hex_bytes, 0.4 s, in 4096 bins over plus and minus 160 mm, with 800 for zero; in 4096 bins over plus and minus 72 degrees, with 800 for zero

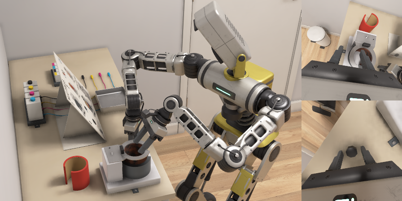R -68 1335 1611, 0 100 0, -30 0 -95, 54. L -37 1149 1358, -59 78 -21, -32 1 95, 52. Base. Camera 1355, 0 57 82, 100 -1 0

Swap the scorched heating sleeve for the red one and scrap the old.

800800800800800800814873A8B9187E379E80F872800800800
